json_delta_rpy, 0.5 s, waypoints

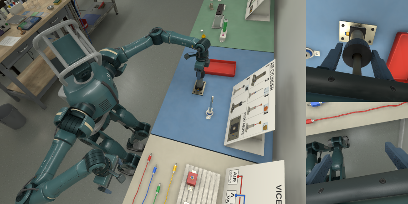R 303 -372 1045, 0 0 -100, 0 -100 0, 110. L 565 332 995, 0 0 -100, 16 99 0, 58. Base. Camera 630 -493 1844, -28 53 -80, 95 29 -14

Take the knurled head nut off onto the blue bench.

{"right": {"position": {"x": 0.0, "y": -0.1, "z": 0.0}}, "left": {"position": {"x": -0.4, "y": -0.2, "z": 0.5}, "rotation": {"roll": 0.1, "pitch": 0.0, "yaw": 0.2}, "grip": 0.36}, "base": {"forward": 0.0, "left": -0.2, "turn_left": 0.0}}
